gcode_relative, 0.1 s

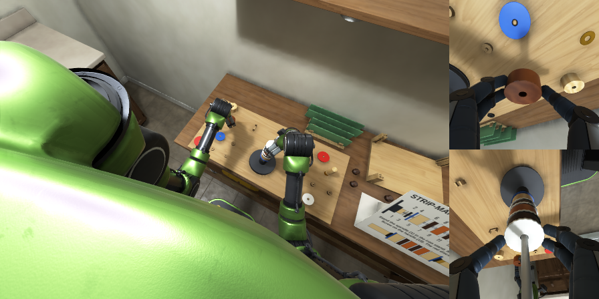R 466 1 236, 5 31 -95, -98 17 0, 54, tips 0 -36 145, 12 36 147, -12 34 147. L 554 264 134, 24 -21 -95, 68 74 1, 47, tips 0 32 145, 12 -32 147, -12 -32 147. Base. Camera 84 30 911, 35 20 -91, 50 -87 0

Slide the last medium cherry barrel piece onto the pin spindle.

T1 G91 G1 X-1.7 Y-10.4 Z0.4 A0.0 B0.0 C0.0 S60.3
T1 M100 (thumb) 0.0 -1.7 0.0
T1 M100 (index) 0.0 1.7 0.0
T1 M100 (middle) 0.0 1.6 0.0
T2 G91 G1 X-5.3 Y-16.0 Z17.5 A-0.3 B-0.2 C-2.1 S32.2
